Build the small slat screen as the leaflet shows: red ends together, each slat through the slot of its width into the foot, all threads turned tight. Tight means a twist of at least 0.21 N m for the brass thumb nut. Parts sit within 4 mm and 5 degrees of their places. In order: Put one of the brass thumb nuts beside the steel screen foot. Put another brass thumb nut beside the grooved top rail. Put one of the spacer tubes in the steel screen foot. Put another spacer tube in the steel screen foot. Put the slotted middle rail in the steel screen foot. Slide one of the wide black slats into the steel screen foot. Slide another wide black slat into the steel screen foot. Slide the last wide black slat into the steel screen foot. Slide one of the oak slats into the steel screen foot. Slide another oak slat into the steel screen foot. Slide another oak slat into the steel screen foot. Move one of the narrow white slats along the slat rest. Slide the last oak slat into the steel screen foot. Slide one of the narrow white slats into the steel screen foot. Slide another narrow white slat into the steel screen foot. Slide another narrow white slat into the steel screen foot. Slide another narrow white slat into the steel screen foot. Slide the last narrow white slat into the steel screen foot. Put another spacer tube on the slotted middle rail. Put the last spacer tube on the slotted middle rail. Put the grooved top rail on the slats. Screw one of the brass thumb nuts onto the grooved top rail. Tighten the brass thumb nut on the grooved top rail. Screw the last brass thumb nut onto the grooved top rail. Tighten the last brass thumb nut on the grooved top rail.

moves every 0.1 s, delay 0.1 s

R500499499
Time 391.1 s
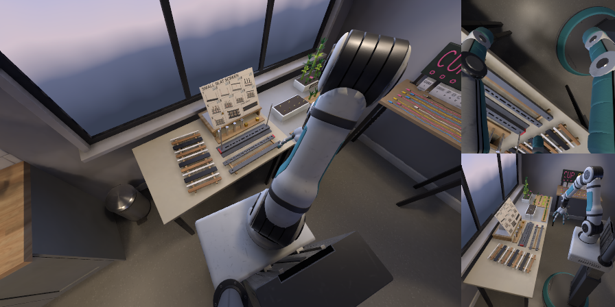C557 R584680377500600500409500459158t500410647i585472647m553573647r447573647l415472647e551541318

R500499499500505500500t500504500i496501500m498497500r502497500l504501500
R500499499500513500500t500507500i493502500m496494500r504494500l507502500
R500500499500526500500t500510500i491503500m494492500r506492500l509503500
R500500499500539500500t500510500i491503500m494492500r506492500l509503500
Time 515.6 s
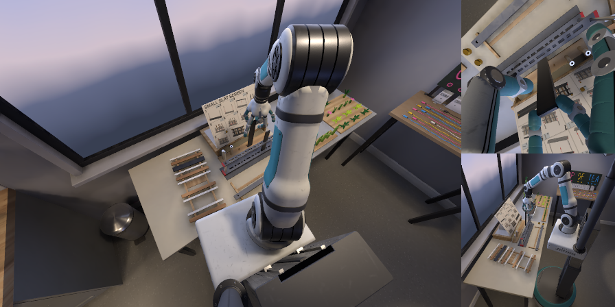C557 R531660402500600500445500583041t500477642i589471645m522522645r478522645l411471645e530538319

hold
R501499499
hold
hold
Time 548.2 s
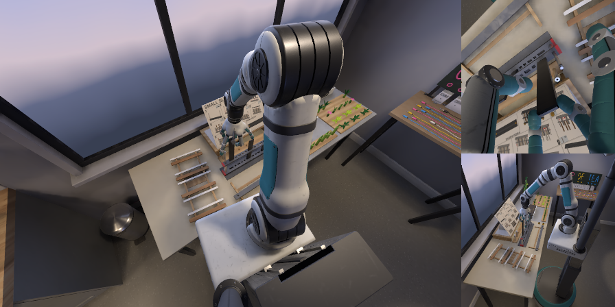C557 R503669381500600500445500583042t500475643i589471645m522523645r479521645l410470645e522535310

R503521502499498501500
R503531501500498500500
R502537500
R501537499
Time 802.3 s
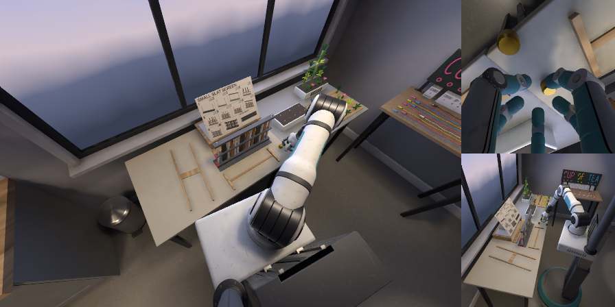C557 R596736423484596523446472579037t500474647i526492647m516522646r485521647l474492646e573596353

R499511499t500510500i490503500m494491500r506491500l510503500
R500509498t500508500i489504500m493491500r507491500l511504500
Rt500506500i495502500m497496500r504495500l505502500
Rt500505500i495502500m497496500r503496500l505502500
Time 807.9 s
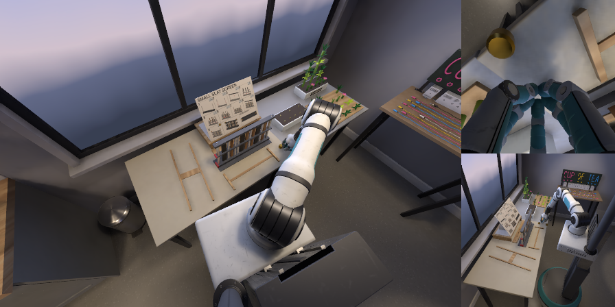C557 R595742424484596523446473579008t500488647i512496647m507510647r493510647l488496647e573603354

R498512501
R499510499
R499507499
R499504499
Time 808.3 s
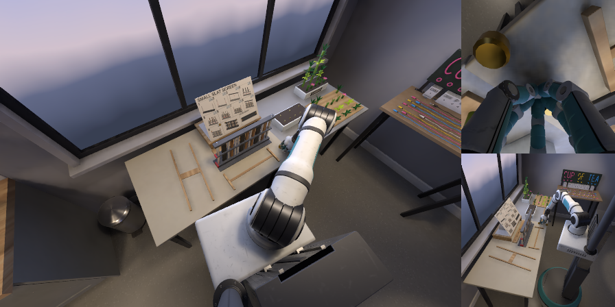C557 R594749425484596523445473579008t500488647i512496647m507510647r493510647l488496647e573609355

hold
R500500498
R501500497
R501500497
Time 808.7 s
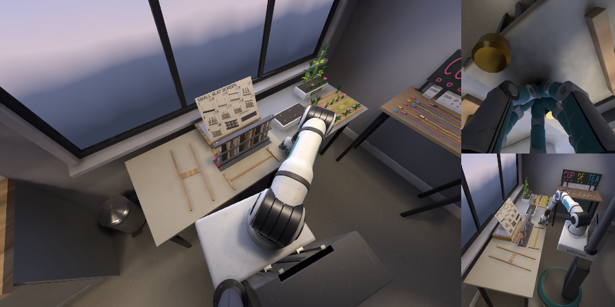C557 R594750425484596523446473579007t500489646i512496647m507510647r493510648l488496647e573610355

R501499496
R502499495
R502500495
R502500495
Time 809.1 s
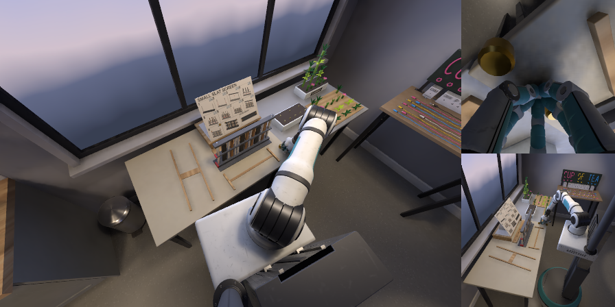C557 R595750424484596523446472579007t500489646i512496647m507510647r493510648l488496647e573609355

R503499494
R503499492
R503499493
R501496497
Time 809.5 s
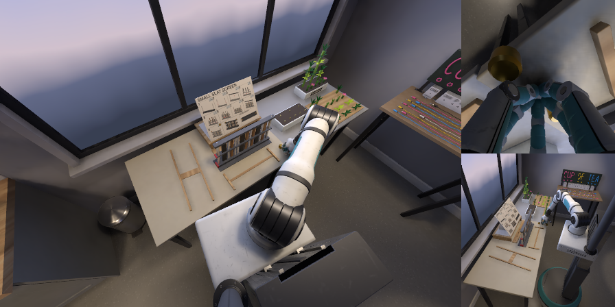C557 R597750422484596523446472579007t500489646i512496647m507510647r493510648l488496647e574609354

R498491500t500498500i500500499m500500499r500501499l500500499
R498486501t500495500i504499499m502503499r498503499l497499499
R499482500t500492499i507498499m505506499r496506499l494498499
R500478498t500490500i510497500m506508500r494508500l491497500
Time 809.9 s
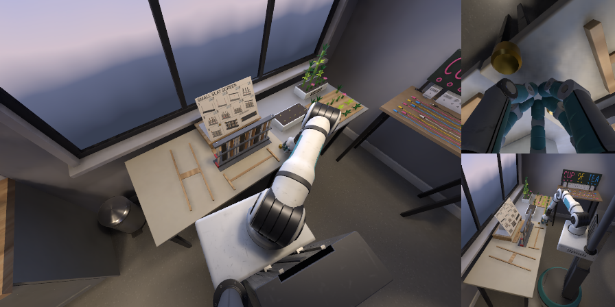C557 R596747422485596523446472579010t500487647i513496646m508511647r492511647l487496647e574606354

R501476497t500489500i511496500m507509500r493510500l489496500
R501480497t500492501i509497501m506508501l491497501
R501487498t500495500m504505500r496505500
R500493498
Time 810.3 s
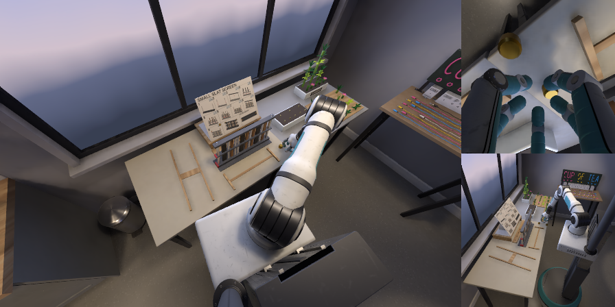C557 R597737421485596523446472579036t500473647i525492646m515521647r485521646l476492646e574597353

hold
Rl499500500
hold
R499499500t500501500i498501500m499499500r501499500l502501500
R497497504t500505500i495502500m497496500r503496500l506502500
R494497507t500508500i491503500m495494500r505494500l509503500
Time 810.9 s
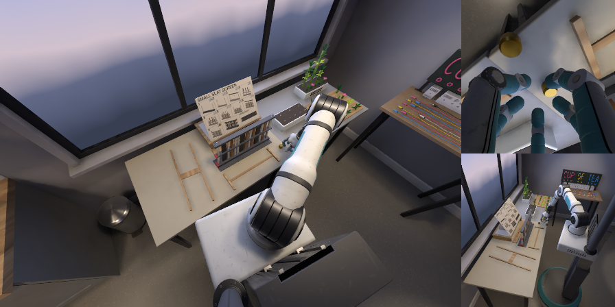C557 R597736421484596523446472579039t500472646i526492647m516522646r483522646l474492647e574596352

R495504505t500510500i490503500m494492500r506492500l511503500
R498511500t500511500i489503499m493491500r507491500l511503499
R500508498t500505500i494502499m496494500r505494500l506502499
Rt500505500i495502500m497496500r503496500l504502500
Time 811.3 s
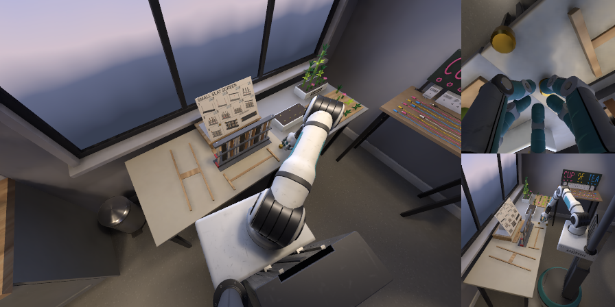C557 R595738423484596523446473579022t500482647i517494647m511516647r488516647l483494647e573599354

Rt500502499i497501498m498497498r502497498l503501498
Rt500508496i490503494m494491494r506491494l511504494
R500500499t500501500i499500500m500499500r500499500l501500500
R499503500t500502499i497501499m498497499r502497499l503501499
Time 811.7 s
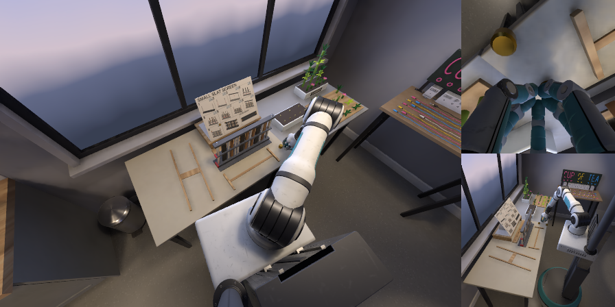C557 R595739423484596523446472579009t500488646i511496646m507510646r493510646l489497646e573599354

R498507500
R497512501t500501500i500500501m500500501r500499500l500500501
R497515503t500501500i498501499m499498499r501498499l502501499
R497514503t500503499i496501498m497497498r502496498l505501498
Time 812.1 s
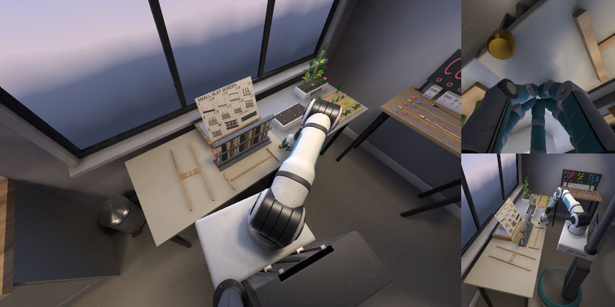C557 R595743424484596523446473579008t500488646i511496646m507510646r493510646l489497647e573603354

R498512501t500501500i499500500m499499500r500499500l500500499
R499510499
R499507500
R499504499r501499500l501500500
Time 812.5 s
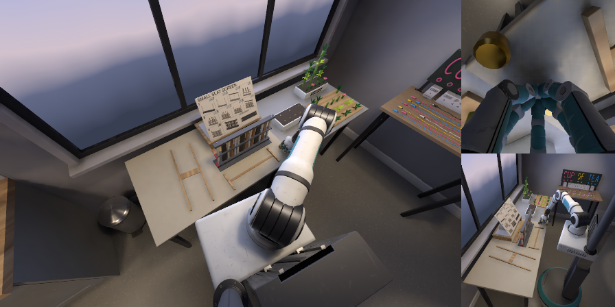C557 R594749425484596523446473579009t500487647i511496647m507510647r493510647l489496647e573609355

Rl501500500
R500501498
R501500497
R501500496
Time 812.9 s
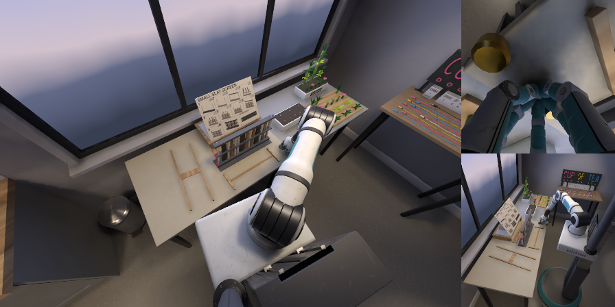C557 R594750425485596523446473579008t500489646i511497647m507510647r493510647l488497647e573610356

R501500496
R501500495
R502500495
R502500494
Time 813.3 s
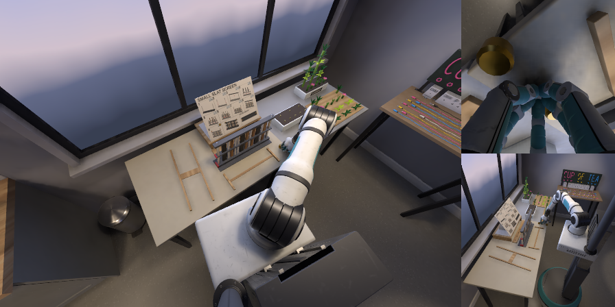C557 R595750424485596523446472579008t500489646i511497647m507510647r493510648l488497647e573609355

R503500493
R503500492
R503499492
R501496495t500498501
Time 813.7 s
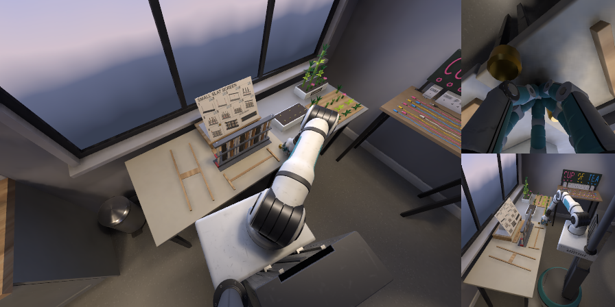C557 R596750422485596523446472579008t500489646i511497647m507510647r493510648l488497647e574609354

R499492499t500497501i501499499m500500499r500500499l499499500
R498486501t500495500i504499499m502503499r498503499l496499500
R499481500t500493499i507498499m504506499r496506499l493498499
R500478498t500491499i510497500m506508500r494508500l490497500
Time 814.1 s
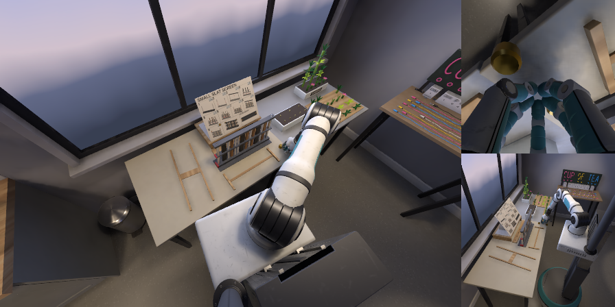C557 R596746422485596523446472579013t500484647i513496646m508511646r492511646l486496647e574606354

R501476497t500490499i511496500m507509500r493509500l489496500
R501480497t500492500i509497500m506508500r494508500l491497500
R501487497l494498500
R500494498i503499501
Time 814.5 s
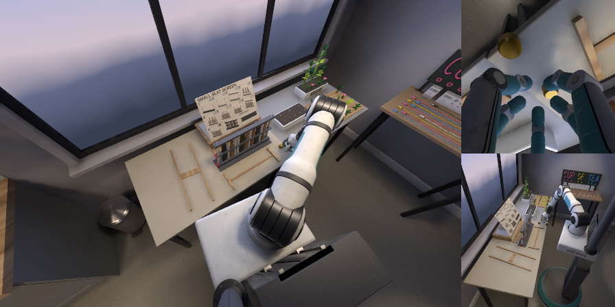C557 R597737421485596523446472579036t500473646i524492646m515521646r485521646l475492646e574597353

hold
hold
hold
R501499497499499499500
R502499494498497498500
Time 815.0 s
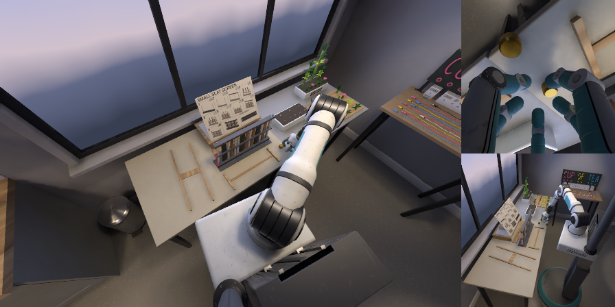C557 R597737421484596523446472579040t500472646i527491647m516523646r483523646l473491646e574596352

R504499491496495497500
R506500488495492495500
R508501485494490494500
R508502483492490493500
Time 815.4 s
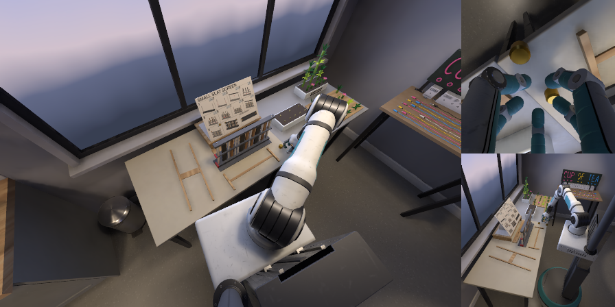C557 R599737417488598516438480576040t500472646i527491647m516523646r483523646l473491646e574596352

R509502483492489492500
R508502485493489493500
R504503490494492495500
R501504495496495496500
